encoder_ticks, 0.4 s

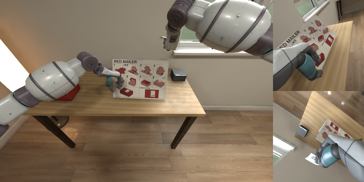R joints 118 43 -79 99 58 -79 -122, 905 -197 1203, 98 -3 -19, -19 1 -98, 0, tips 22 46 152, 30 62 154, 6 62 154. L joints 84 46 -57 101 73 -67 2, 754 142 934, -7 -3 -100, -71 71 3, 31, tips 21 -32 153, 30 -83 154, 5 -83 154. Torso joints 449. Base. Head 0 43. Camera 215 -1 1410, 73 0 -68, 0 -100 0
3386,2535,1153,3177,2705,1147,660,0,22,46,152,30,62,154,6,62,154,3000,2573,1405,3198,2873,1286,2075,31,21,-32,153,30,-83,154,5,-83,154,449,0,0,2048,2048,2537

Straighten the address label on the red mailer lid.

3387,2534,1153,3177,2704,1146,661,0,22,59,148,30,51,149,7,55,150,3000,2574,1406,3198,2874,1287,2074,31,21,-32,153,30,-83,154,5,-83,154,449,-2,48,2049,2048,2538
